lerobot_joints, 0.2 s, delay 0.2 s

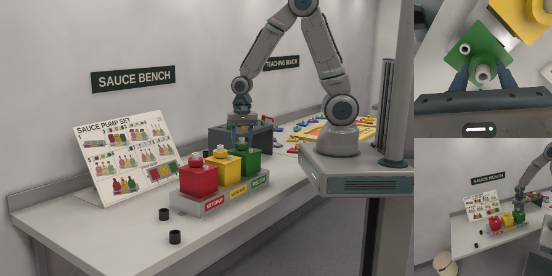R joints 9 16 -7 134 4 30 66, 395 -89 166, 0 0 -100, 100 10 0, 50. Torso joints 568. Base. Camera 508 1374 564, 1 -97 -25, -100 -1 -1
{"j1.pos": 8.9, "j2.pos": 15.9, "j3.pos": -6.7, "j4.pos": 134.2, "j5.pos": 3.7, "j6.pos": 30.4, "j7.pos": 65.9, "grip.pos": 45, "t1.pos": 568.0, "forward.pos": 0.0, "left.pos": 0.0, "turn_left.pos": 0.0}

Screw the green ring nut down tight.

{"j1.pos": 7.6, "j2.pos": 16.0, "j3.pos": -8.1, "j4.pos": 134.2, "j5.pos": 4.6, "j6.pos": 30.3, "j7.pos": 71.3, "grip.pos": 40, "t1.pos": 568.0, "forward.pos": 0.0, "left.pos": 0.0, "turn_left.pos": 0.0}
